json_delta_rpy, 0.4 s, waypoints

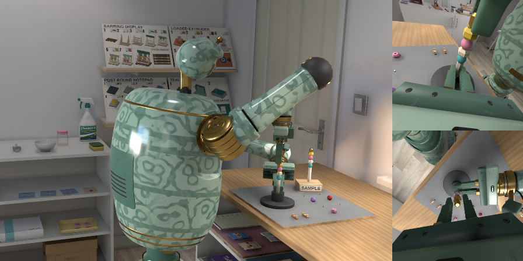R 402 -89 169, 0 1 -100, 64 77 1, 25. L 407 -92 69, -60 -73 -34, -77 63 0, 11. Base. Camera -724 -1394 590, 51 84 -19, 86 -51 3

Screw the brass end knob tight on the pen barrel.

{"right": {"position": {"x": 1.7, "y": -1.0, "z": 0.0}, "rotation": {"roll": -0.3, "pitch": -0.1, "yaw": 47.6}}, "left": {"position": {"x": 0.8, "y": -0.7, "z": 0.4}, "rotation": {"roll": 0.4, "pitch": 0.2, "yaw": 0.2}, "grip": 0.00}, "base": {"forward": -0.4, "left": 0.7, "turn_left": 0.0}}
